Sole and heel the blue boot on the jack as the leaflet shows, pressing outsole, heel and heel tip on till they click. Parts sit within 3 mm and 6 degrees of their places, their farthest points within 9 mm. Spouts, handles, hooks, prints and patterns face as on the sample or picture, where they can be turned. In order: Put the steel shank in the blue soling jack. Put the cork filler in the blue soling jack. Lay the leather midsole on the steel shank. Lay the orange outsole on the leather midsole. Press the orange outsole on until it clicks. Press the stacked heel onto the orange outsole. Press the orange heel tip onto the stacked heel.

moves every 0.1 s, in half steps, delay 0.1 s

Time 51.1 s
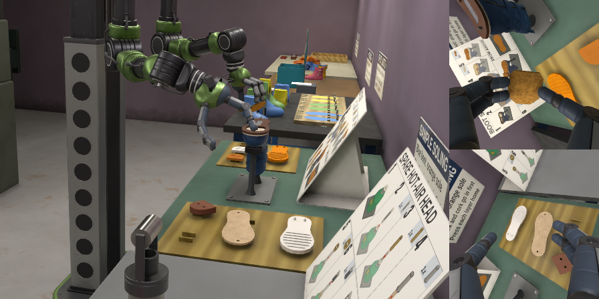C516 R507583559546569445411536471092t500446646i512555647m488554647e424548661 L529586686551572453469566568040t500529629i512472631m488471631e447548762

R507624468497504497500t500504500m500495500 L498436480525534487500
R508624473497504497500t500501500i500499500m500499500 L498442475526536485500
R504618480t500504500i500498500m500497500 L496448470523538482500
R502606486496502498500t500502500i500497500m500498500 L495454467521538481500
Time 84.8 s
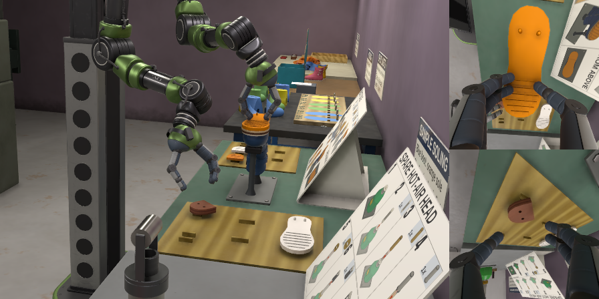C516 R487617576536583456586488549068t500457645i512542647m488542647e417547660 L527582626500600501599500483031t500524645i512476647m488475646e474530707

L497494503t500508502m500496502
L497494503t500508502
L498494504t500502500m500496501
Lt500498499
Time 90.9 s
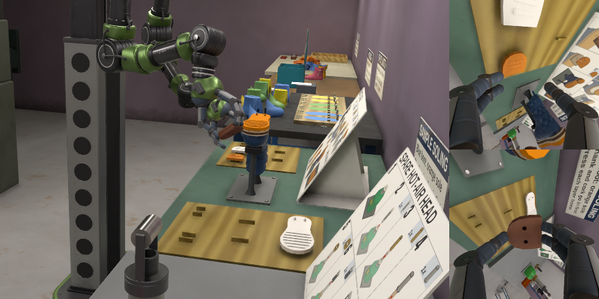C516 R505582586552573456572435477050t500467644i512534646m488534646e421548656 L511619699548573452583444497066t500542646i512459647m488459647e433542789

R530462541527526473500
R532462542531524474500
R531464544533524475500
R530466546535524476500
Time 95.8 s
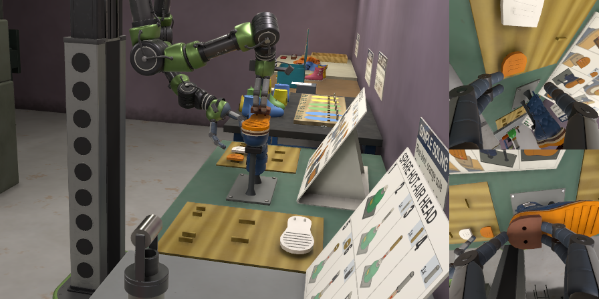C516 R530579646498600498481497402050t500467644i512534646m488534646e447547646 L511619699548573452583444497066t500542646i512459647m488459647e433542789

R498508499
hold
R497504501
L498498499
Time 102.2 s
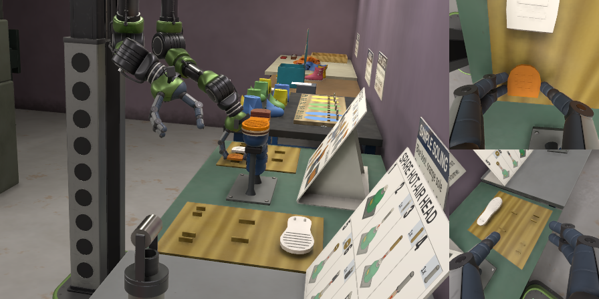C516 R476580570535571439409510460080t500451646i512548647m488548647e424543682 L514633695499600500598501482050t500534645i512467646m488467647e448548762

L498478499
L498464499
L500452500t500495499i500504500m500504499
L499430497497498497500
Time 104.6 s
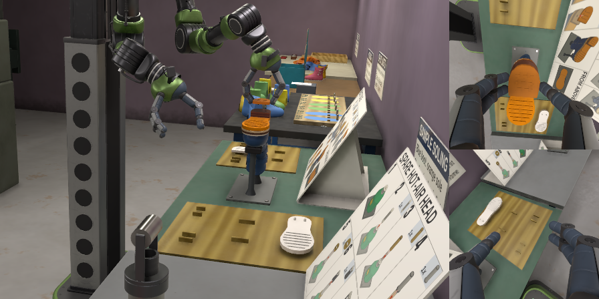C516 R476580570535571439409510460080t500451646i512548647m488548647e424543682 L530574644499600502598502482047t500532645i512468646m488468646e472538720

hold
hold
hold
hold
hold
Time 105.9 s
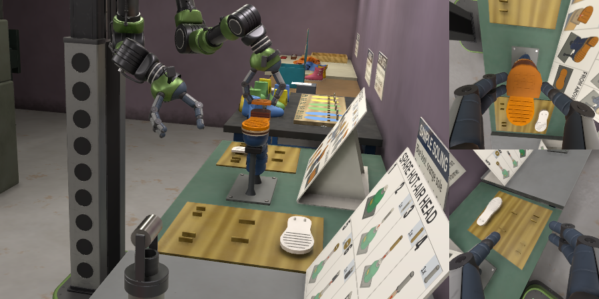C516 R476580570535571439409510460080t500451646i512548647m488548647e424543682 L530574645499600502598501482052t500535645i512466647m488465646e472538720

L497514503504502502500
L498514504
L498512504
L498510504
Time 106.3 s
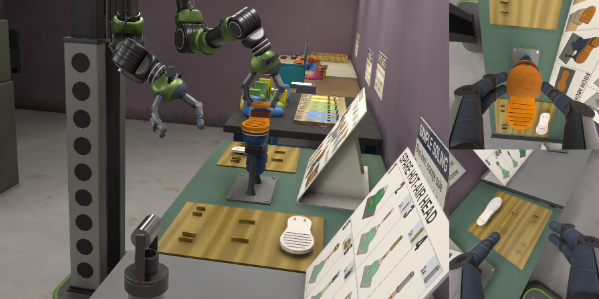C516 R476580570535571439409510460080t500451646i512548647m488548647e424543682 L530576645498600504598503481053t500535645i512466647m488465646e472538720

L498510504
L499508502
hold
hold
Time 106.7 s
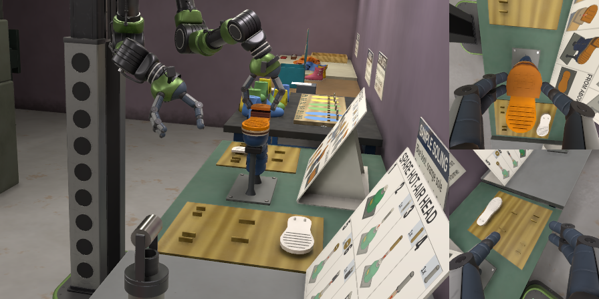C516 R476580570535571439409510460080t500451646i512548647m488548647e424543682 L530578645498600504598503481053t500535645i512466647m488465646e472538720

hold
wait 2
L497502503t500487498i500511498m500512498
L497504503t500478495i500518496m500519497
L498506504t500472492i500523494m500524495
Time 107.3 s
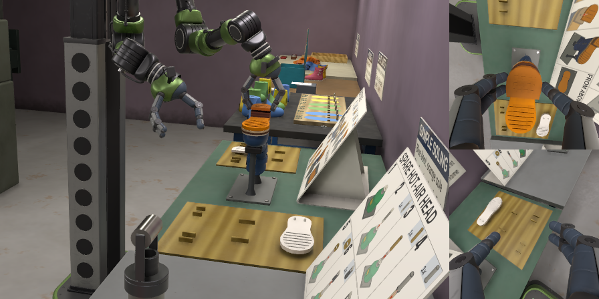C516 R476580570535571439409510460080t500451646i512548647m488548647e424543682 L530578645498600504598503481052t500535645i512467647m488465646e472538720

L498508504
L498512504m500523494
L498516504t500472492
L498520504
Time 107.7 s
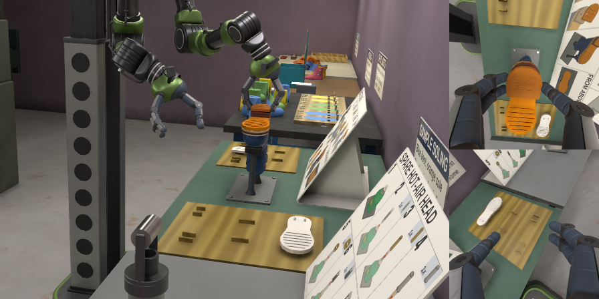C516 R476580570535571439409510460080t500451646i512548647m488548647e424543682 L530579645498600503598502481050t500534645i512467646m488466646e472538720

L498522504
L498524504
L497524501
L497524503
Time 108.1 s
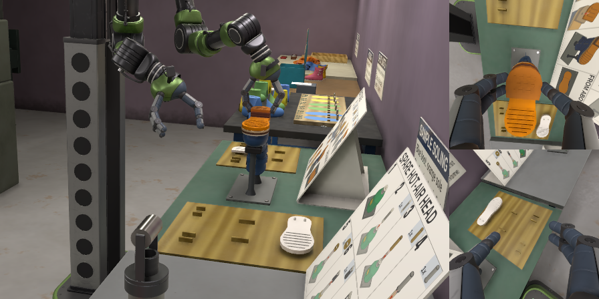C516 R476580570535571439409510460080t500451646i512548647m488548647e424543682 L530580645498600503598502481050t500534645i512467646m488466646e472538720

hold
L497518503
L497512503
L497506503
L497502501t500479494i500516496m500517497
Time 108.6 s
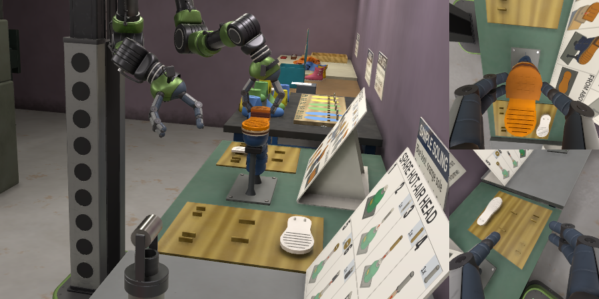C516 R476580570535571439409510460080t500451646i512548647m488548647e424543682 L530580645499600503598502481050t500534645i512467646m488466646e472538721

L497500501t500493499i500506500m500506500
L497498501t500501500i500499500m500499500
L497496501t500502500i500498500m500498500
Lt500503500i500497500m500497500
Lt500503500i500496500m500496500
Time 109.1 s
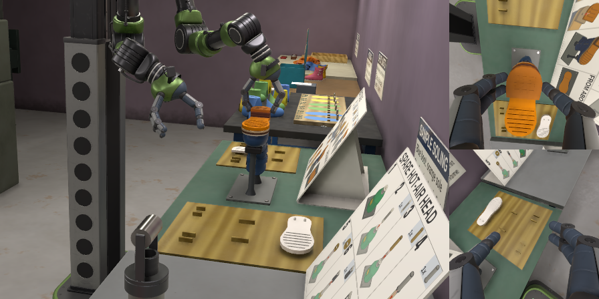C516 R476580570535571439409510460080t500451646i512548647m488548647e424543682 L530580645498600504598503481055t500537645i512465647m488464646e472538720

Lt500505500i500495500m500496500
L498498504
L498498504
hold
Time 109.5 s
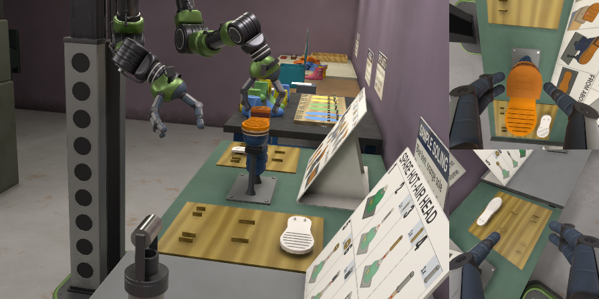C516 R476580570535571439409510460080t500451646i512548647m488548647e424543682 L530580645498600504598503481064t500541645i512460647m488460646e472538720

hold
L499486502
L498472504499500497500
L492456514495500496500
L482450527490498493500
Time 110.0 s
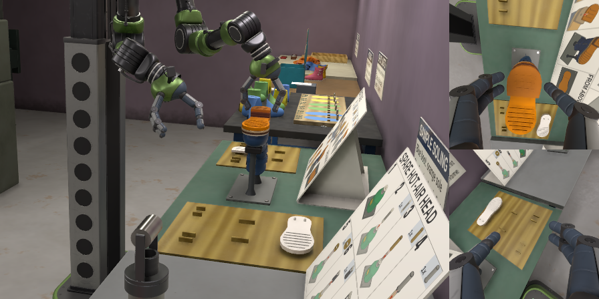C516 R476580570535571439409510460080t500451646i512548647m488548647e424543682 L530578645498600504598502481065t500542645i512460646m488460646e472538720

L475460537481498488500
L470474544472500479500t500504500i500496500m500496500
L469488545466500474500t500510500i500489500m500489500
L468494547462500472500
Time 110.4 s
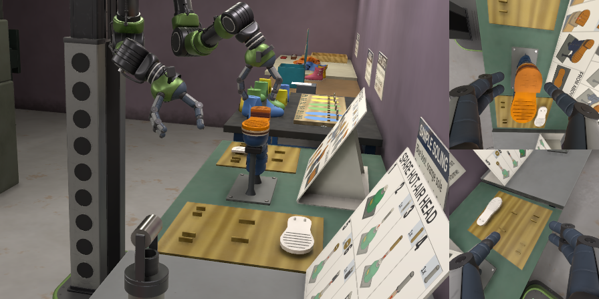C516 R476580570535571439409510460080t500451646i512548647m488548647e424543682 L527572649505600494598494482066t500543645i512459647m488459646e467542728

L469494550460500472500m500493500
L465496555462500472500
L455494568463500475500
L444492583469498480500t500501501
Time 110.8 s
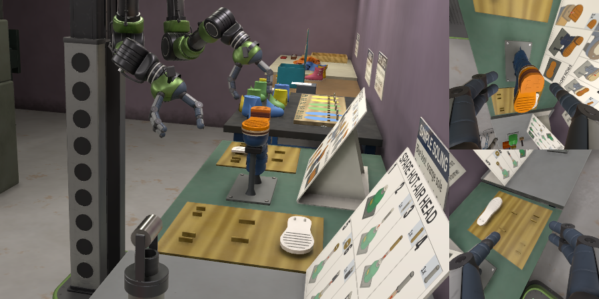C516 R476580570535571439409510460080t500451646i512548647m488548647e424543682 L522570657521594473596475485085t500551645i512450647m488449646e456548748

L434490600478498486500
L429490608487498490500
L431492607484498486500
L437494599476498481500
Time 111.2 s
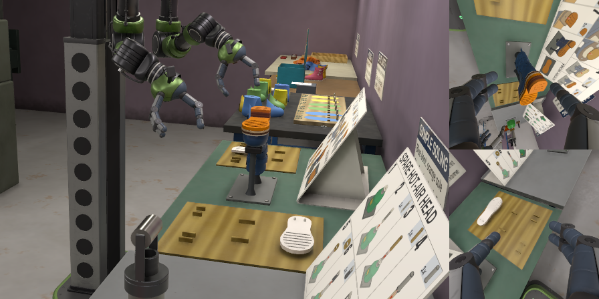C516 R476580570535571439409510460080t500451646i512548647m488548647e424543682 L513569672530586459593464491086t500552646i512449647m488449646e444547772

L442496588468498477500
L447496577470500478500
L458496562478500486500
L470498544486500492500
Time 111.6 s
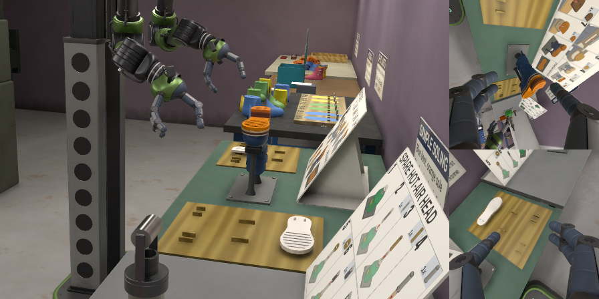C516 R476580570535571439409510460080t500451646i512548647m488548647e424543682 L503568687540575448588452498086t500552646i512449647m488449646e437539798

L483498523
hold
hold
hold
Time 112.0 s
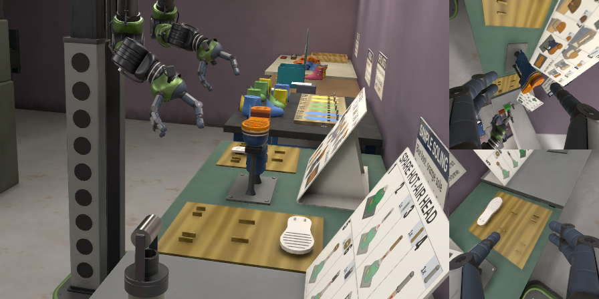C516 R476580570535571439409510460080t500451646i512548647m488548647e424543682 L499567693542570443586449501086t500552646i512449647m488449646e437534807

hold
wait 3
L501502498
hold
hold
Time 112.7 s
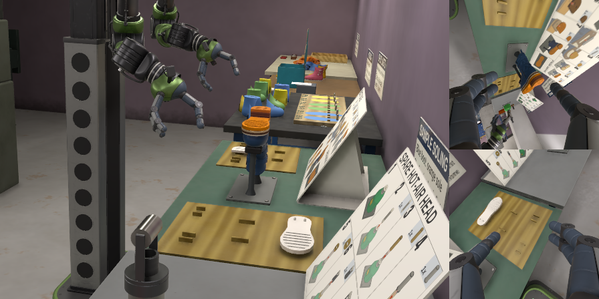C516 R476580570535571439409510460080t500451646i512548647m488548647e424543682 L499567693542571443586449501086t500552646i512449647m488449646e437534807

hold
hold
hold
hold
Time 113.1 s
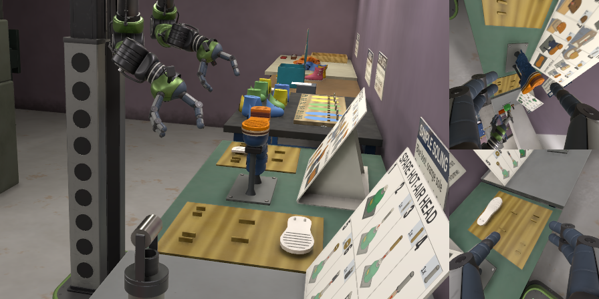C516 R476580570535571439409510460080t500451646i512548647m488548647e424543682 L500567693542571443586449501086t500552646i512449647m488449646e437534807

hold
hold
hold
hold
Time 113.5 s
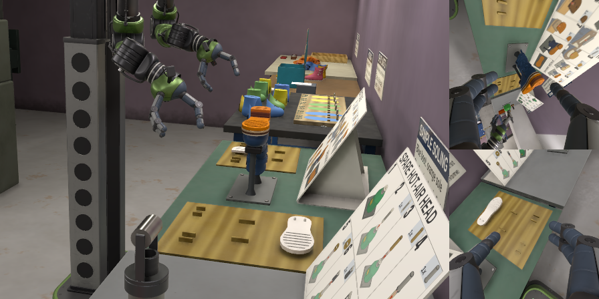C516 R476580570535571439409510460080t500451646i512548647m488548647e424543682 L500567693542571443586449501086t500552646i512449647m488449646e437534807

done
